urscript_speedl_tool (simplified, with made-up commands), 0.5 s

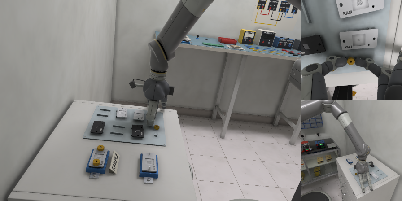R 60 459 852, 0 100 0, 17 0 99, 19, tips 0 -24 158, 30 125 157, 0 18 160, -30 125 157. Camera 463, 5 40 91, 99 -12 0

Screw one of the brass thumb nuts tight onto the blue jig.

speedl(in_tool([0.000, -0.003, -0.014, 0.00, 0.00, 0.00]), a=5)
rq_move(231)
set_thumb([0.000, 0.000, -0.001])
set_index([0.000, -0.009, 0.008])
set_middle([0.000, -0.004, -0.001])
set_ring([0.000, -0.009, 0.008])
